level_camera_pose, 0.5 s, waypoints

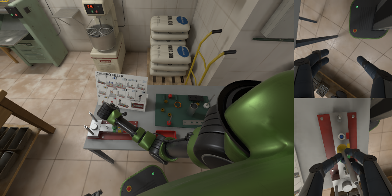R -201 799 355, 5 99 -15, -4 -15 -99, 0, tips 0 -9 145, 12 12 147, -12 2 144. L -241 839 -79, -11 96 25, 38 27 -88, 70, tips 0 44 145, 12 -43 147, -12 -43 147. Base. Head -28 54. Camera 1736, 0 81 58, 100 0 0
R450700339505599485496485401000t500500500i500500500m500500500 L440710230489596525538527412070t500500500i500500500m500500500 B500500500 E500500

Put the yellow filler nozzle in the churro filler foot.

R449702338506599484497484401000t500507497i500486494m500499499
